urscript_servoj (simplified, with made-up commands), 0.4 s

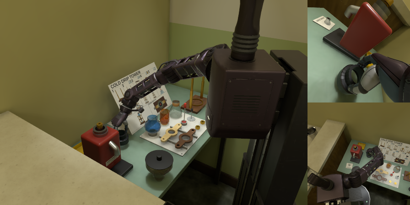R joints 48 53 -85 48 141 -40 -90, 481 -368 76, -1 0 -100, 67 74 -1, 51, tips 13 7 104, 20 70 105, 5 71 105, -8 36 47, -18 35 42. Torso joints 782. Base. Camera 241 658 860, 6 -86 -50, -100 -7 0
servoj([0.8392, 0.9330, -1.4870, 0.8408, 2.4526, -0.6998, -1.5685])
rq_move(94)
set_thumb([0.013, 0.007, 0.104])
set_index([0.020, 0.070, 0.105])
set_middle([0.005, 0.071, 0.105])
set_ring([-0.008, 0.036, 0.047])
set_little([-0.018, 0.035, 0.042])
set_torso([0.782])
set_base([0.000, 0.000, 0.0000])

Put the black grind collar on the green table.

servoj([0.7550, 0.8423, -1.3894, 0.7020, 2.4527, -0.6827, -1.6035])
rq_move(140)
set_thumb([0.014, 0.032, 0.100])
set_index([0.019, 0.058, 0.104])
set_middle([0.005, 0.059, 0.103])
set_little([-0.018, 0.035, 0.043])
set_base([0.000, 0.000, 0.0001])
